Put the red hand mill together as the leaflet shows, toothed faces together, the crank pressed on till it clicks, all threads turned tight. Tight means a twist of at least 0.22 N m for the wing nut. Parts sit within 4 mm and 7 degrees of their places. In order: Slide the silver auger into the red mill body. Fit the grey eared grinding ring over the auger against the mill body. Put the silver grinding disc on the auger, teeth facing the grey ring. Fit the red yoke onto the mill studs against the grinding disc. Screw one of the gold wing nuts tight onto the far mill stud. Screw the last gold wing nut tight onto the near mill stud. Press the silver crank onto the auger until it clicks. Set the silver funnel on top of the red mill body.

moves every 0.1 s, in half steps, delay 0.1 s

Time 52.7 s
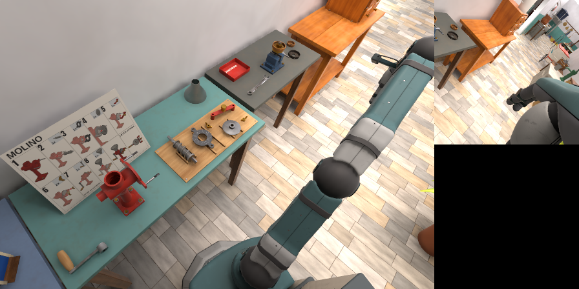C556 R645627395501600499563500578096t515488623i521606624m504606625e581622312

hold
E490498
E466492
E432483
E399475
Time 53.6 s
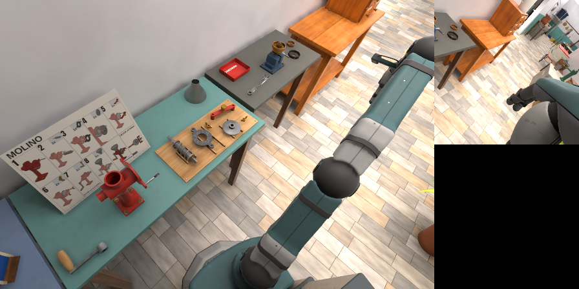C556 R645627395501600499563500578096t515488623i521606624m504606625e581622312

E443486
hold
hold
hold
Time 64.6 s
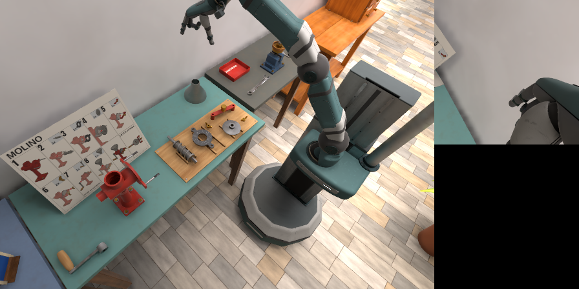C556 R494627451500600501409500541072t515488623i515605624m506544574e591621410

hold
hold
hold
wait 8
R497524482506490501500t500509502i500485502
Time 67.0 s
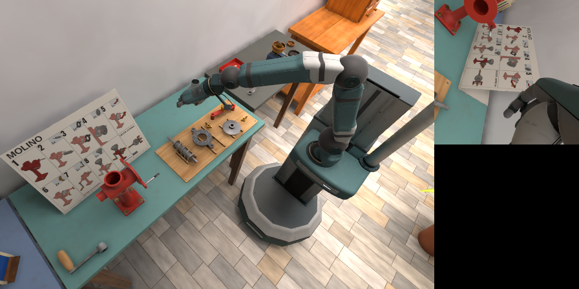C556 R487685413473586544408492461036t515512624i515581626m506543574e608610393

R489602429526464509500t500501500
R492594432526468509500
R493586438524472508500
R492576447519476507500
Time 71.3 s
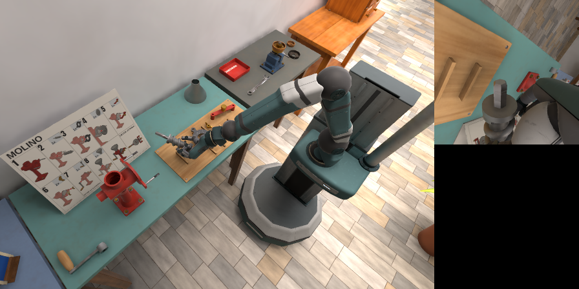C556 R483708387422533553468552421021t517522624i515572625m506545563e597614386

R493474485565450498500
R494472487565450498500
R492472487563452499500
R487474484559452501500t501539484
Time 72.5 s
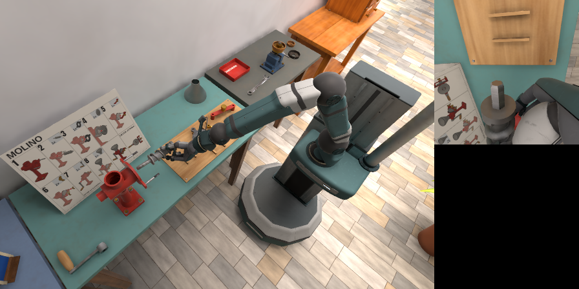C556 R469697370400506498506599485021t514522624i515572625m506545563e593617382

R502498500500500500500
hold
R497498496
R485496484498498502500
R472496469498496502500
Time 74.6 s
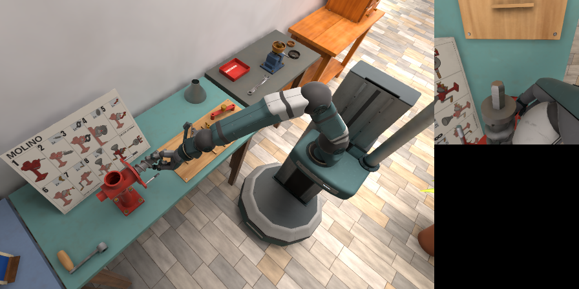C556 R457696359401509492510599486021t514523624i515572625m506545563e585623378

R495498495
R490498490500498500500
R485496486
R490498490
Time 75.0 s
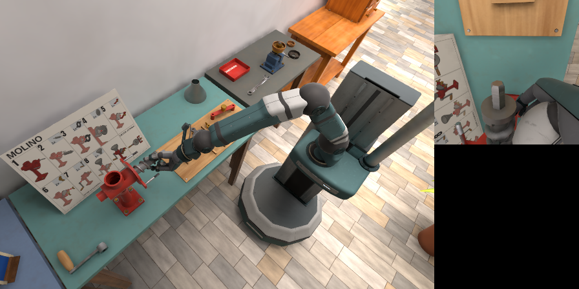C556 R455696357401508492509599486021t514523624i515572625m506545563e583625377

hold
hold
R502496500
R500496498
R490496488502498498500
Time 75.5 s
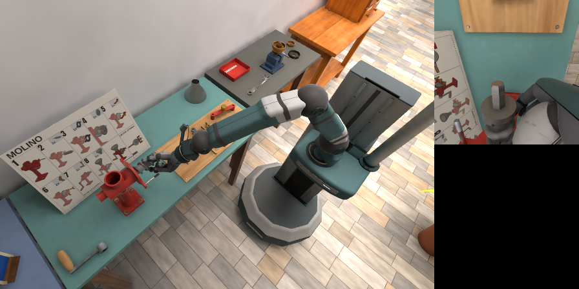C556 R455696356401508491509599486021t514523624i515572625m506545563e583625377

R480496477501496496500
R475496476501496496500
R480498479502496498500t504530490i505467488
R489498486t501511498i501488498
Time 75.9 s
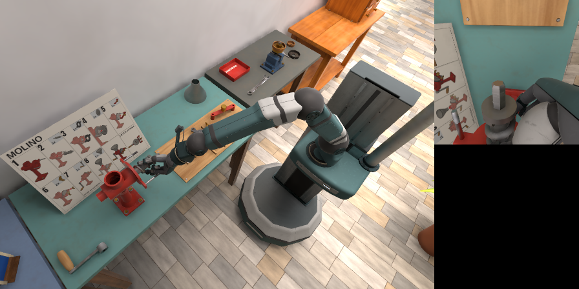C556 R451696353401511490512598487021t514523624i515572625m506545563e580628376

R495498493t499499500i500501500
Rt499497500i501503500
Rt499495500i501504500
Rt500482500i501514500m500499505
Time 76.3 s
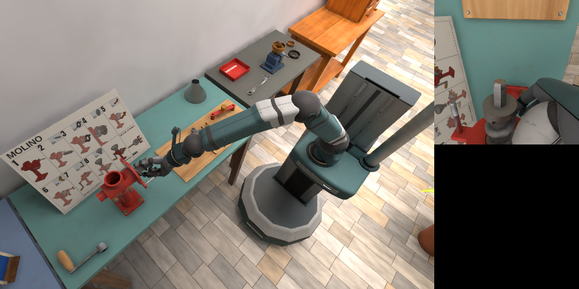C556 R449696351401511489512598488025t514521624i515577626m506545563e578629375

Rt501485500i501516499m500498507
Rt501489500i500511499m500498508
R500502500t501497500i500501500m500500506
R500504500i500496500m500501504
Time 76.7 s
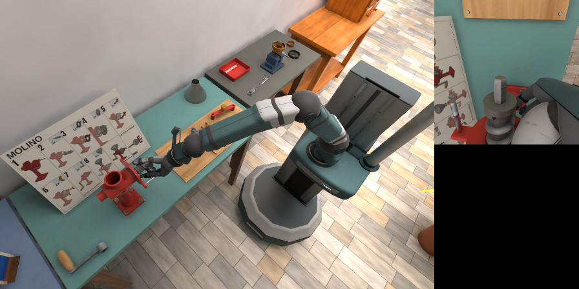C556 R449695351401511489512598488046t515506624i515591625m506543569e578629375

R502506502m500501503
R513506514500502500500
R527502528500504500500
R540498540500506500500
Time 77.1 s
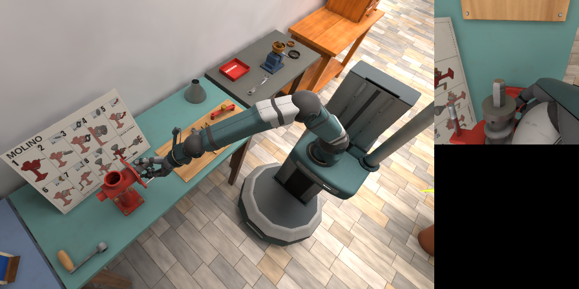C556 R451697353401511489512598488045t515506624i515587625m506544574e580627376

R547498546500506500500
R552498552500506500500
R550496554500508500500
R539482548500506498500
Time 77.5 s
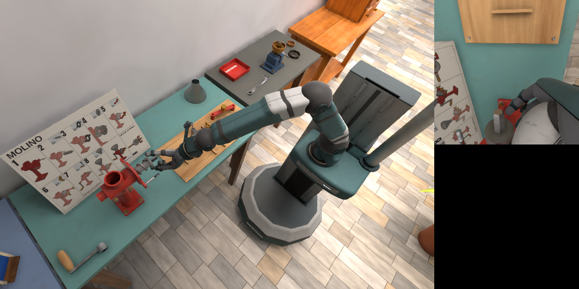C556 R460696361401511493512598487045t515506624i515587625m506544574e586622379

R527466538500506498500
R515460528
R508464519500502500500
R502480510
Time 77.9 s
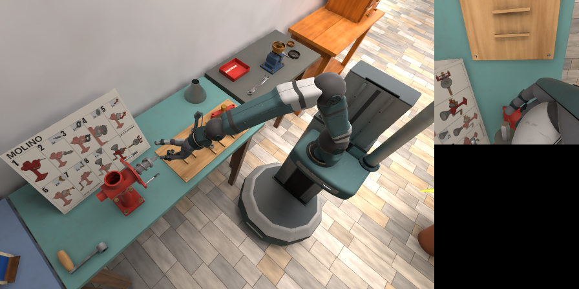C556 R467690370401511497511598487045t515506624i515587625m506544574e594616383

hold
R498500502
R498500502500500500500
hold
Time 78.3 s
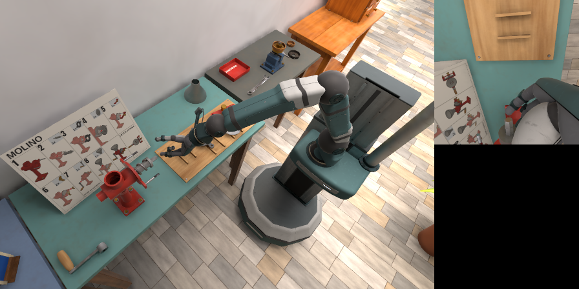C556 R467688370401511498511598487045t515506624i515587625m506544574e595616383

hold
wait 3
R490502492
R483502485
R483498483500498500500
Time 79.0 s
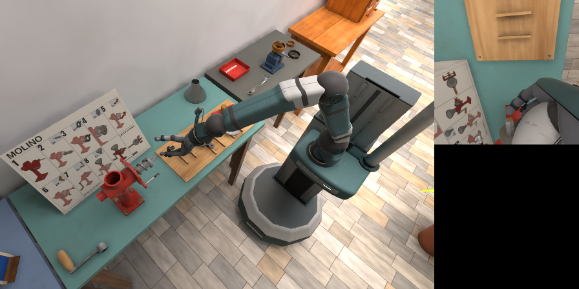C556 R466688370401511497511598487045t515506624i515587625m506544574e594616383

R485492484500498500500
R487490484500498500500
R485494484500498500500
R485496484i499499500
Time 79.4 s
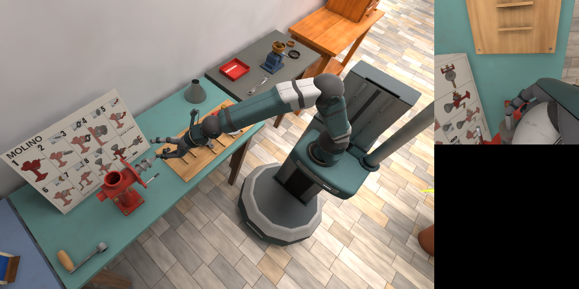C556 R462687367401512496512598487045t515506624i516588625m506544574e591618381

R487498484
hold
R495500495
R498500498500500500500i499501500
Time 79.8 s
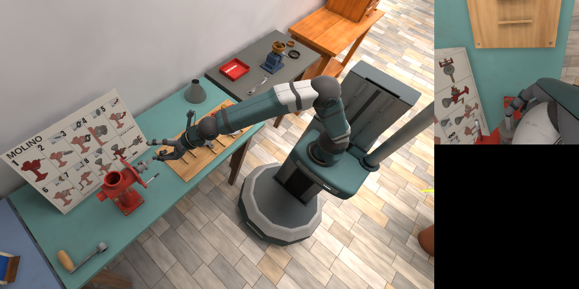C556 R460687365401512495512598487044t515506624i516587625m506544574e590619381

hold
hold
R492500491500498502500i499500501
R484500481500496502500i500500501
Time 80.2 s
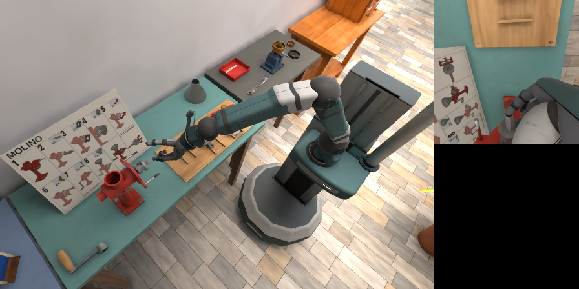C556 R460687364401512495512598487045t515506624i515587625m506544574e589620380

R477500474
R473500472500496500500
R473500472i500500499
R477498476i500498499
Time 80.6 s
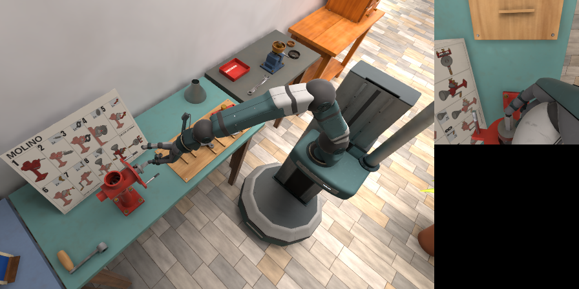C556 R455687359401512492513598488046t515506624i515589626m506544574e585623378

R482500481500498502500
R487498486500498502500
R492500489i499497500
R495498493i499497500
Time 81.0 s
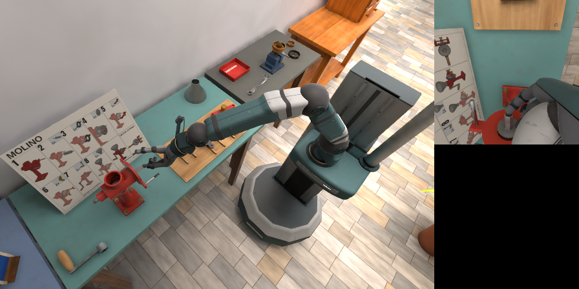C556 R452687356401511491513598488046t515506624i516589625m506544574e583625378

Ri499496500
hold
hold
Ri500495500
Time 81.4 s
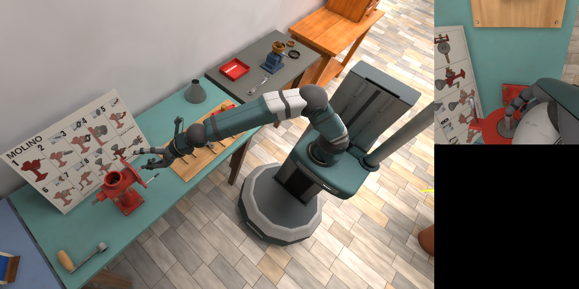C556 R451687356401511491512598488046t515506624i515589625m506544574e582625377

hold
Ri500495501
R502498500t500497500i500499501
R517500517496506501500t500485500i500512501
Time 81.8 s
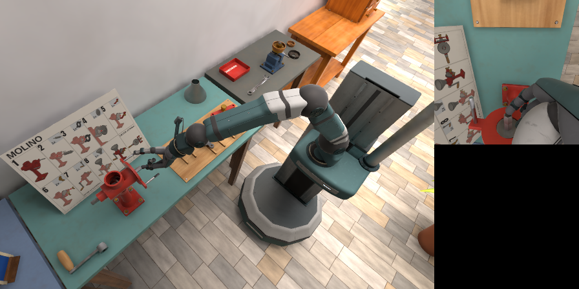C556 R452687355401511491512598488045t515506624i515588625m506544574e583625377

R540504541492512499500t500482499i501518498
R559510558479526496500
R564518564464542490500
R560526560453552486500i500503499
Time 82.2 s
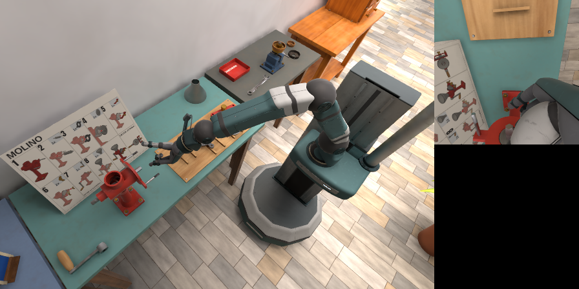C556 R461688365401513503512596475070t515489623i515603625m506544574e591619381

R550528554451556487500
R543528549449558487500
R541526545449558489500
R539526546449560489500
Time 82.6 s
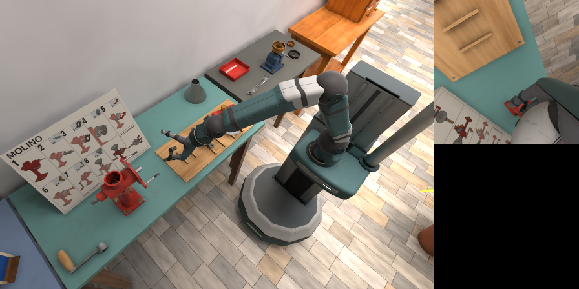C556 R470693375409526531504582443072t515488623i515605624m506544574e595616383

R538524544450560491500
R537524544450560491500
R537524546452562491500
R537524546452562492500
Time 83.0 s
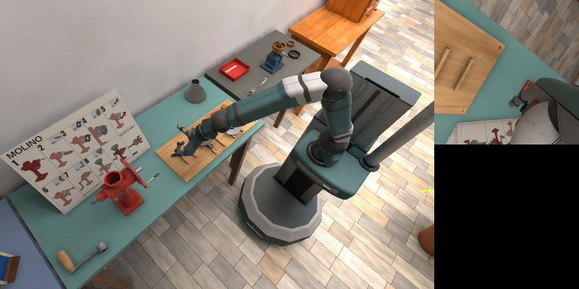C556 R481700387433550555474554420072t515488623i515605624m506544574e598614386

R535524547452562494500
R535522547452562494500
R533522549455564496500
R536524550455564498500
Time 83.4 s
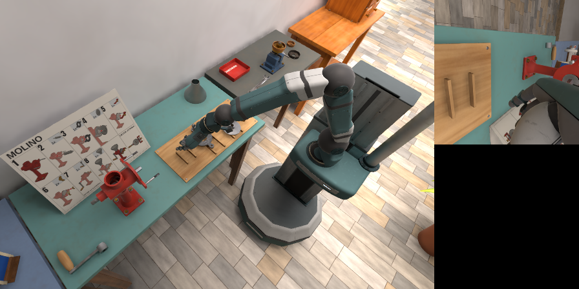C556 R488705395458570558444531423072t515488623i515605624m506544574e600613388

R535522548455564498500
R535522548455564498500
R534524551457564500500
R533524549460562501500
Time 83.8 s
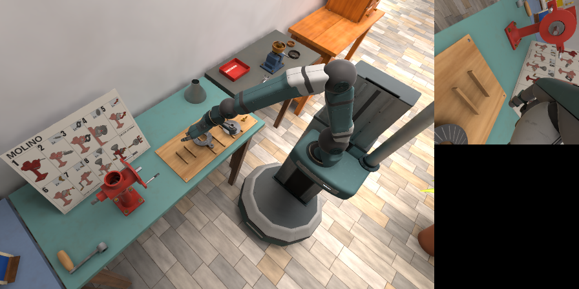C556 R498712406487590542411508455072t515488623i515605624m506544574e602612393

R533520545464558503500
R528516540468550504500
R525516536474544503500
R520514531478536502500
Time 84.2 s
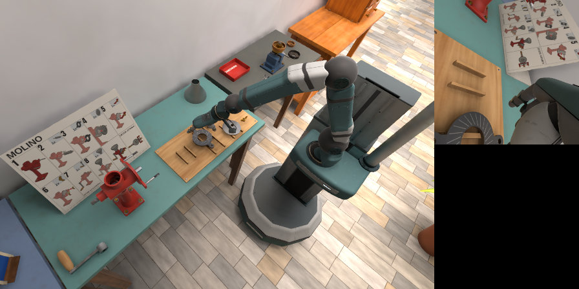C556 R504716413497597523401500489072t515488623i515605624m506544574e603612395

R516512523484528501500
R511506514490518502500
R505502507
hold
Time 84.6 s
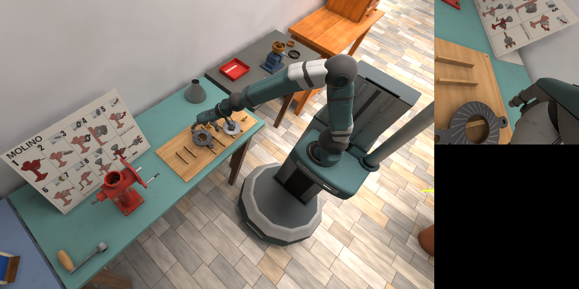C556 R507718417499599510401498510072t515488623i515605624m506544574e604612396

hold
hold
hold
R494520491500498498500
R487538482500494498500
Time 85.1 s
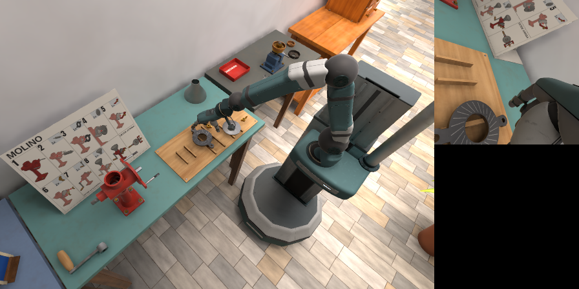C556 R507718417499599510401498511072t515488623i515605624m506544574e604611396

R486550480
R491548485500496502500
R497540492
R498528498t500510501i500495501
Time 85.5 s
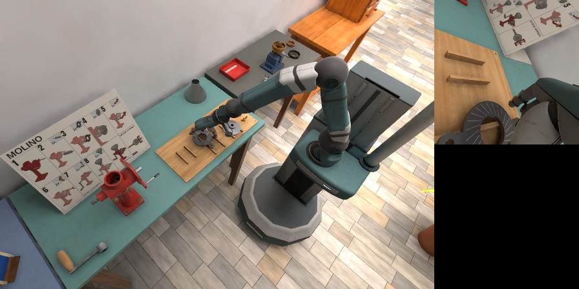C556 R505727414500599510400499507072t515488623i515605624m506544574e597615397

R500516500
R500508500t500509501i500494501
Rt500508501i500502500
Rt500507501i500498500
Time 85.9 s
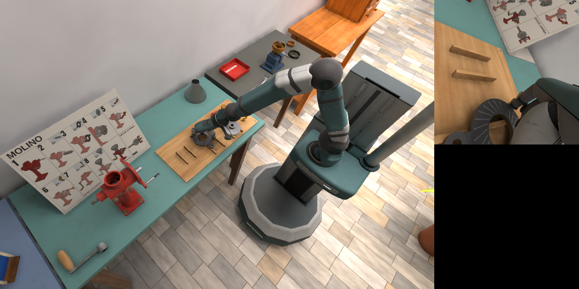C556 R505731414499599511400498507062t515495624i515599626m506544574e595616397

Rt500514502i500491502m500500497
Rt501519502i500483503
Rt501520502i500483503m500500497
Rt501521502m500500497
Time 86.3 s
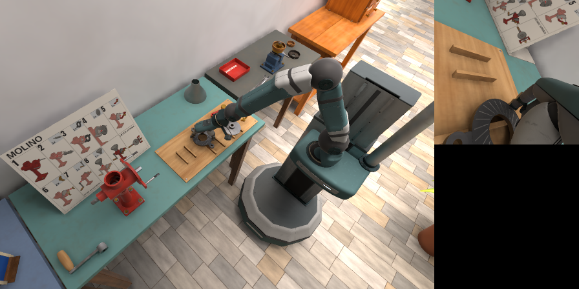C556 R505731414499599511400498507060t515495624i515598626m506544572e595616397

Rm500500497
Rm500500497
hold
Ri501486502m500500497
R502502500
R502492500
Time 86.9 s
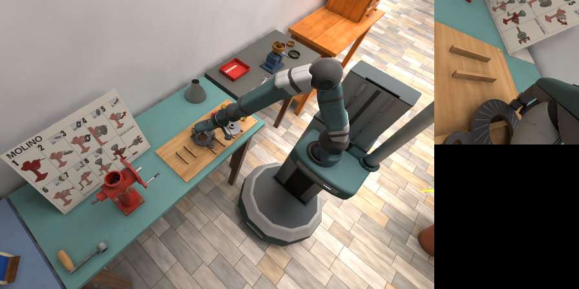C556 R505731414498599511400498507060t515495624i515598626m506544567e595616397

R502478500m500500497
R500456500
R500442500
R500444500t500509499i500497500m500501499
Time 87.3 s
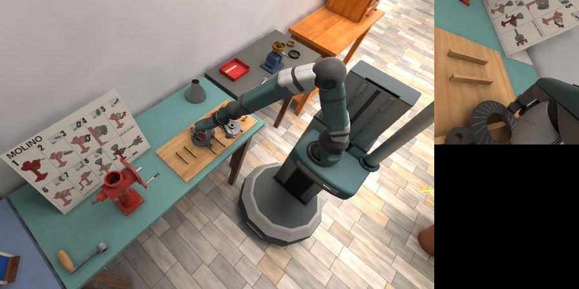C556 R505726414499599511400498507039t515509626i516584629m506544564e598614397

R500450500t500505499i500499499
R498470502t499496499i499517497m500500511
Rt499504499i499507496
R500500500t499505499i499494496
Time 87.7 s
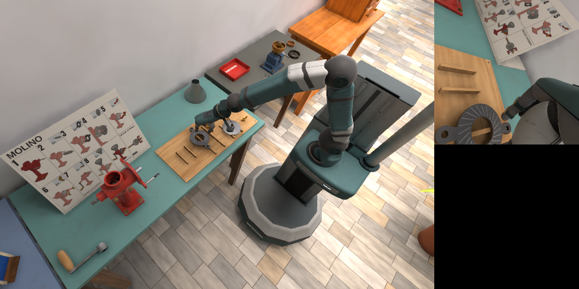C556 R505717414499599511400498507028t516518625i516578629m506544565e603612396

Rt500505499i500511497
R500500500t500505500i500506499m500500501
Ri500496499
Ri500499499
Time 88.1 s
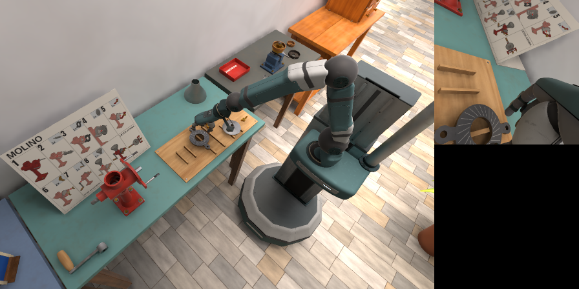C556 R505717414499599511400498507030t515522624i515589626m506544574e603612396

Rt500503500i500498499
Rt500504500i500495500
Ri500495500
Rt500503500i500495500
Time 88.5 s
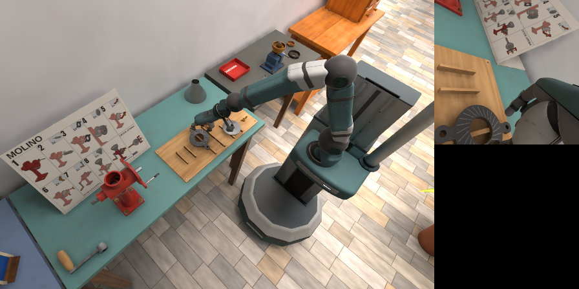C556 R505717414499599511400498507023t515525624i515584625m506544574e603612396

Rt500504500i500495500
Ri500495500
Rt500504500i500495500
Rt500503500i500495500
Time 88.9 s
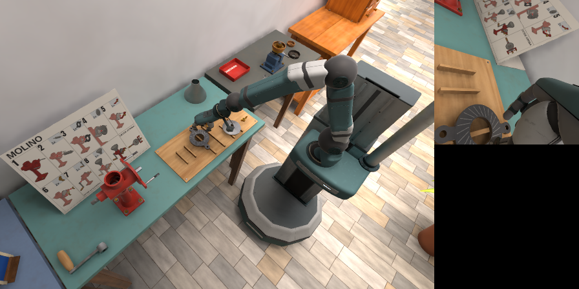C556 R505717414499599511400498507015t515530625i515576625m506544574e603612396

Rt500503500i500495500
Rt500504500i500495500
Rt500504500i500495500
Rt500504500i500495500
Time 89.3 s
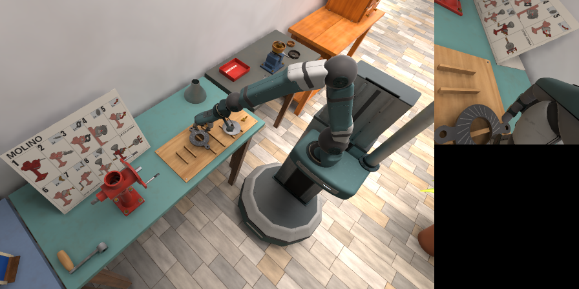C556 R505717414499599511400498507009t515533625i515571625m506544574e603612396

Rt500504500i500495500
Rt499504500i500494500
Rt499504500i500494500
Rt500505500i501494500
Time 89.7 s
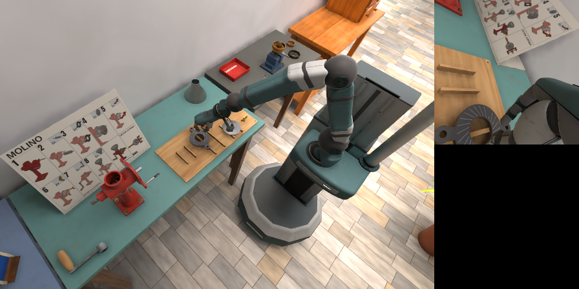C556 R505717414499599511400498507001t515538625i515565626m506544574e603612396

Ri501494500
Rt500499500i500498500
R500500500502498500500t500481500i499511500
R498502500504494499500t500470500i499524500
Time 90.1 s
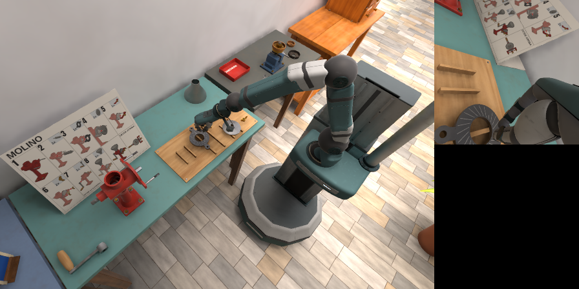C556 R505717414499599511400498507000t515541625i516559626m506544574e603612396

R498502500506494501500t500461500i499534500
R498502500506494501500t501462499i500534499
R498500500506492499500t500474498i500524498
R496502501506492499500t500484497i501514497
